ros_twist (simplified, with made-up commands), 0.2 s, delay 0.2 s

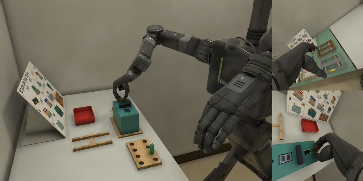R 399 -375 124, -1 0 -100, 69 -72 -1, 16, tips 15 29 124, 24 61 126, 6 60 125, -10 41 57, -22 41 52. L 418 281 340, 0 0 -100, -100 0 0, 96, tips 15 12 123, 21 -106 124, 4 -106 125, -13 -107 122, -28 -104 102. Base. Camera 751 561 627, -38 -82 -42, -91 42 0

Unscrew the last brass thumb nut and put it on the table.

right_twist: {linear: {x: -0.005, y: -0.003, z: -0.004}, angular: {x: 0.01, y: 0.01, z: 1.66}}
right_gripper: {position: 0.001}
right_thumb: {thumb_x: 0.000, thumb_y: 0.000, thumb_z: 0.000}
right_index: {index_x: 0.000, index_y: 0.000, index_z: 0.000}
right_middle: {middle_x: 0.000, middle_y: 0.000, middle_z: 0.000}
right_ring: {ring_x: 0.000, ring_y: 0.005, ring_z: -0.005}
right_little: {little_x: 0.000, little_y: 0.000, little_z: 0.000}
left_twist: {linear: {x: 0.000, y: 0.000, z: 0.000}, angular: {x: 0.00, y: 0.00, z: 0.00}}
left_gripper: {position: 0.096}
left_thumb: {thumb_x: 0.000, thumb_y: 0.000, thumb_z: 0.000}
left_index: {index_x: 0.000, index_y: 0.000, index_z: 0.000}
left_middle: {middle_x: 0.000, middle_y: 0.000, middle_z: 0.000}
left_ring: {ring_x: 0.000, ring_y: 0.000, ring_z: 0.000}
left_little: {little_x: 0.000, little_y: 0.000, little_z: 0.000}
cmd_vel: {linear: {x: 0.000, y: 0.000}, angular: {z: 0.00}}
